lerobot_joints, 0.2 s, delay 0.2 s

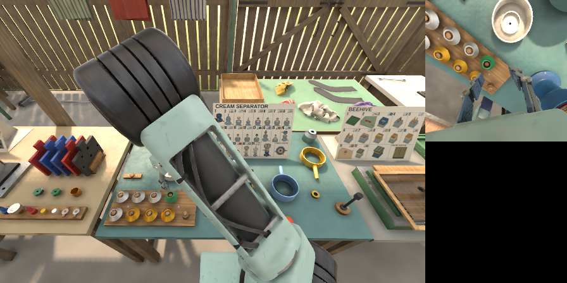R joints -60 38 -25 111 25 37 -34, 380 295 126, 0 -1 -100, 80 -59 0, 70. Torso joints 421. Base. Camera 0 135 766, 69 0 -73, 0 -100 0
{"j1.pos": -60.0, "j2.pos": 38.1, "j3.pos": -24.6, "j4.pos": 110.7, "j5.pos": 24.9, "j6.pos": 37.0, "j7.pos": -33.8, "grip.pos": 51, "t1.pos": 421.2, "forward.pos": 0.0, "left.pos": 0.0, "turn_left.pos": 0.0}

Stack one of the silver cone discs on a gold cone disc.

{"j1.pos": -64.8, "j2.pos": 48.0, "j3.pos": -21.7, "j4.pos": 100.1, "j5.pos": 27.3, "j6.pos": 37.1, "j7.pos": -23.5, "grip.pos": 51, "t1.pos": 421.4, "forward.pos": 0.0, "left.pos": 0.0, "turn_left.pos": 0.0}
